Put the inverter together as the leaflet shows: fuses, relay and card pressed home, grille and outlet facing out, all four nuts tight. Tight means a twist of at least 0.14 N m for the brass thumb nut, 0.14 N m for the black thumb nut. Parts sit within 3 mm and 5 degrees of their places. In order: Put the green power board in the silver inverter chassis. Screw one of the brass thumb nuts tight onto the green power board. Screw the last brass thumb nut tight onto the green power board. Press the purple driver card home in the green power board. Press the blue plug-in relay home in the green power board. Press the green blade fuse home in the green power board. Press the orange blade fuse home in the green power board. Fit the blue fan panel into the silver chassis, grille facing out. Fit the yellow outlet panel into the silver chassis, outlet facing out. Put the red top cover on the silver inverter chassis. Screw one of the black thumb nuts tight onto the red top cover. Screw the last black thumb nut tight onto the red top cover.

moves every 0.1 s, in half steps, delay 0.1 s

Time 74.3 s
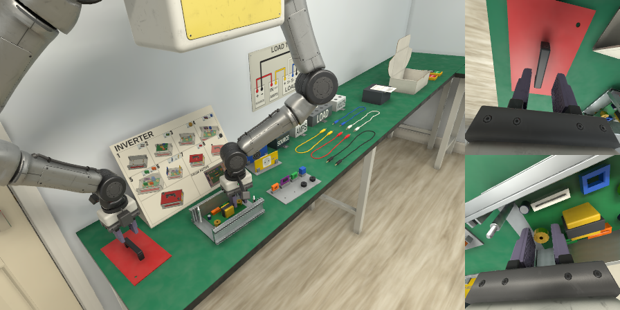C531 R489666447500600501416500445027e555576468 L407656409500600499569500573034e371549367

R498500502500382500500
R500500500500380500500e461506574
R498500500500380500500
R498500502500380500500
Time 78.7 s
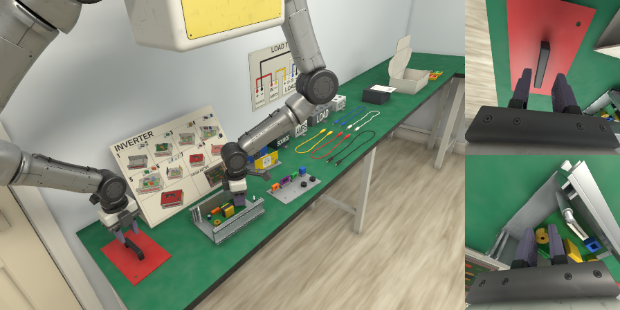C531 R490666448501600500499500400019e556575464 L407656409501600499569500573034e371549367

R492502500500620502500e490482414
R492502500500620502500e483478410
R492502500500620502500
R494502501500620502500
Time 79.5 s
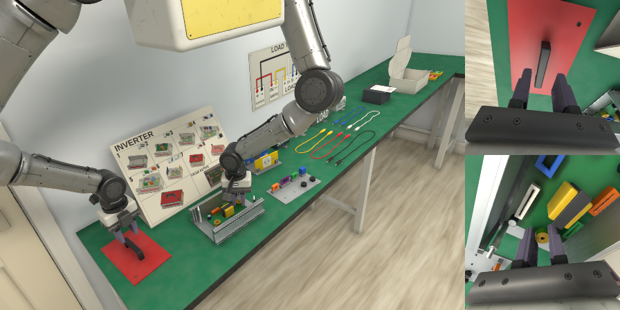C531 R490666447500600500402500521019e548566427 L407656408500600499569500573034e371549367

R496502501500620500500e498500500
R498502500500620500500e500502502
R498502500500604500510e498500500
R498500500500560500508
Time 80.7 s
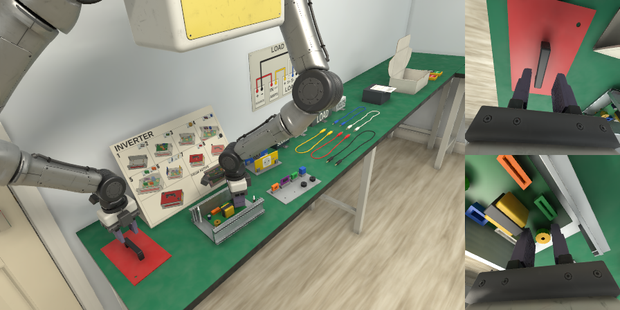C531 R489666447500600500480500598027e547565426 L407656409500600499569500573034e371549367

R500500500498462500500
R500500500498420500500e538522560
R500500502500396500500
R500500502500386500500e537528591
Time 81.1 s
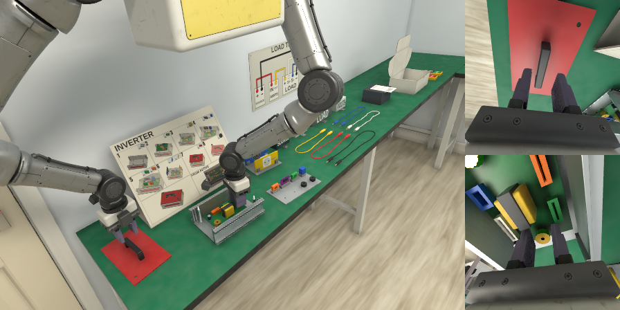C531 R489666447500600500445500583027e550568432 L407656409500600499569500573034e371549367

R500500498500380500500
R500500502500380500500e520524598
R500500500498380500500
R500500500498380500500
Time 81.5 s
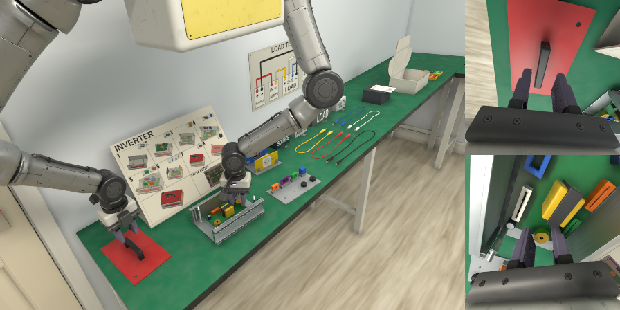C531 R489666447500600501400500509027e556573451 L407656409500600499569500573034e371549367

R500500500498380500500e491516591
R500500500500382500500
R498500502500382500500
R498500498498380500500e468510581
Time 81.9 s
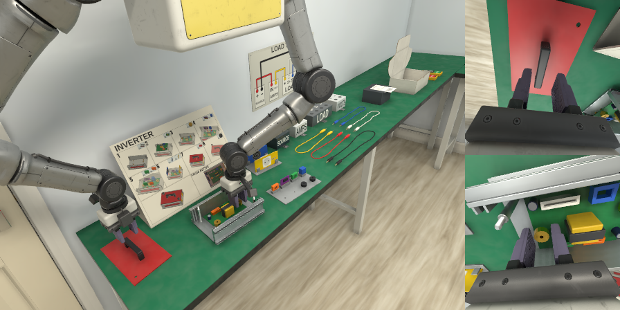C531 R489666448500600501430500428027e555576471 L407656409500600499569500573034e371549367

R500500500498380498500
R500500502500380500500
R500500498500380500500e454502568
R500500498500380500500
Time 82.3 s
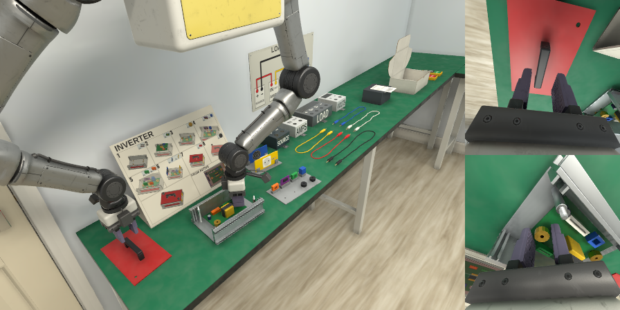C531 R489666447500600500513500401027e548578487 L407656409500600499569500573034e371549367

R498500502500380500500
R498500500498380498500
R498500498498382498500e435496553
R498500500500382500500
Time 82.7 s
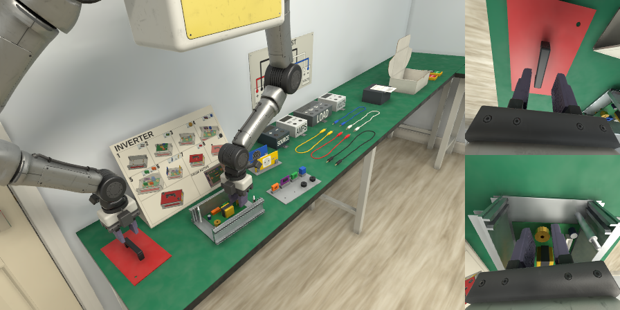C531 R489666447500600500586500448027e536578499 L407656409500600499569500573034e371549367

R500500500500380500500
R502500498500380500500e423488537
R498500500500380500500
R498500500500380500500
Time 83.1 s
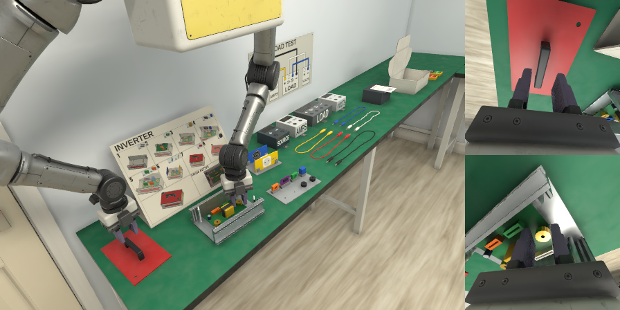C531 R489666447499600500594500534027e521576509 L407656409500600499569500573034e371549367

R500500500500382498500e434484514
R500500500500386498500e461490507
R500500500500386500500e490496502
R502500500500386500500e502500500
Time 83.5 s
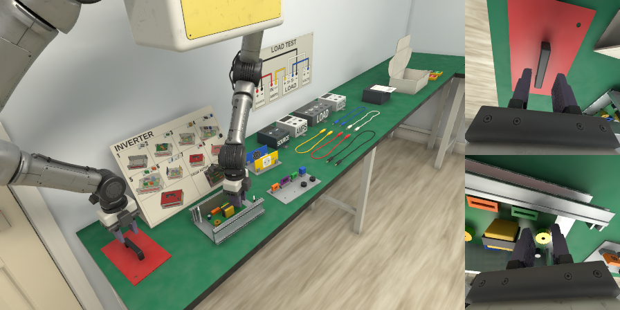C531 R489666448500600500534500594027e507573512 L406656409500600499569500573034e371549367

R502500500500386500500e500500500
R500500500500388500487e496500501
R498500498500420500500e500500500
R500500498500464498500
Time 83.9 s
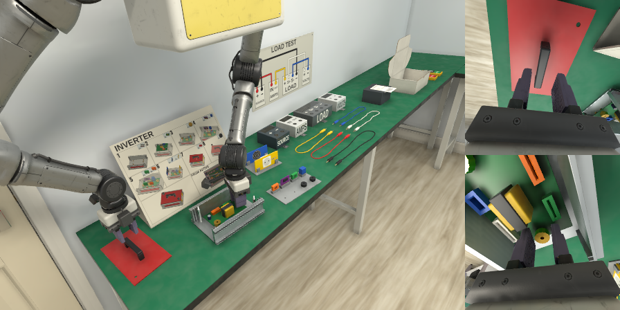C531 R489666448500600500454500589027e507573512 L407656409500600499569500573034e371549367

hold
R500500502500502500500
R500500500500536500500
R500500500500582500493
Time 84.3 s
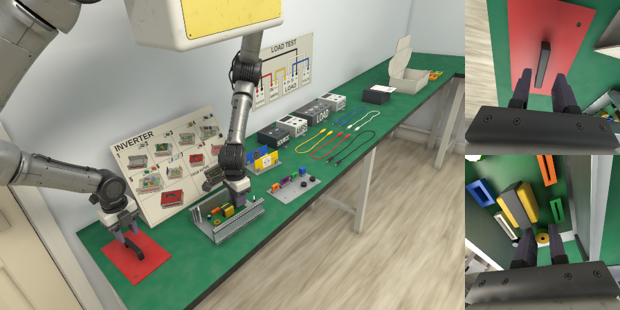C531 R489666447500600500450500587020e507573512 L407656409500600499569500573034e371549367

R500500500500612500504
R500500500500618500500
R500500498500620500500
R500500498500620500500
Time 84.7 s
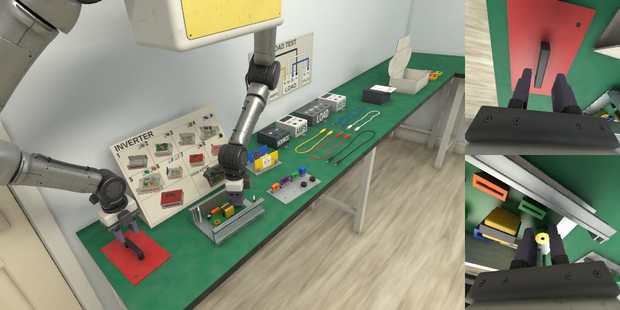C531 R489666448500600500528500596020e521576508 L407656409501600499569500573034e371549367

R499500496500620500500
R499500496500618500500
R499500494500618500500
R499500494500620500500
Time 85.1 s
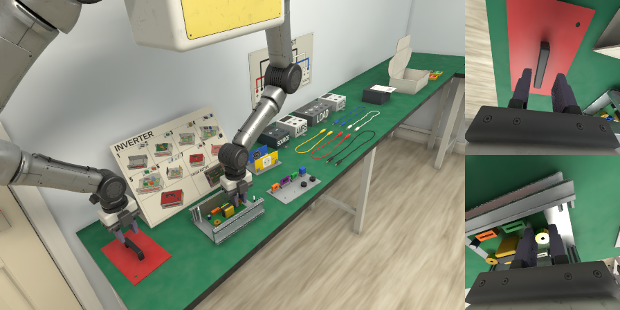C531 R489666448500600500592500540020e536578500 L407656409501600499569500573034e371549367

R497500494500620500500
R497500494500620500500
R495500495498620500500
R495500495498618500500
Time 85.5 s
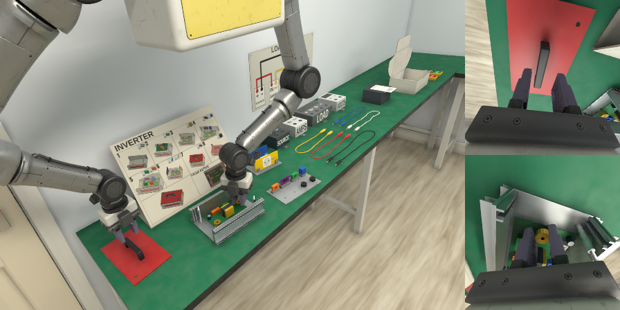C531 R490666448500600501589500454020e548578487 L407656409501600499569500573034e371549367

R493500495498620502500
R493500495500620502500
R491500496500620500500
R491500498500620502500
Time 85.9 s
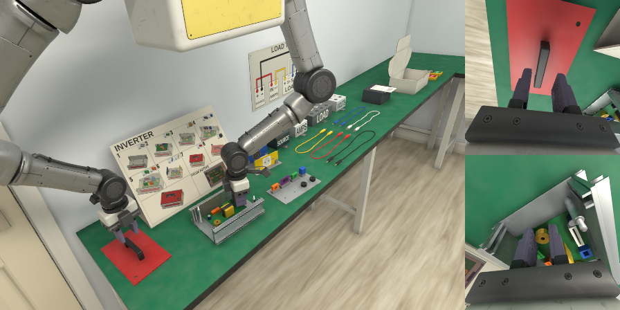C531 R490666448501600500521500402020e555576470 L407656409501600499569500573034e371549367

R491500498500620502500
R492500500500618502500e494482416
R492500500500618502500e486480415
R492500501500620502500e477478409
